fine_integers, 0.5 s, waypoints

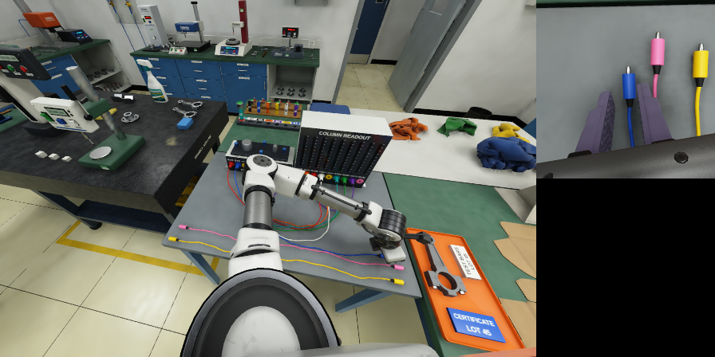R 441 -425 50, -1 -42 -91, -100 3 -1, 24. Base. Camera 249 -6 670, 67 -5 -74, -8 -100 0
44075,-42506,4953,19467,-20189,4361,2366,0,0,0

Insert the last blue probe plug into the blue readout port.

44258,-43239,3012,17821,-21388,3920,2366,20,0,-2
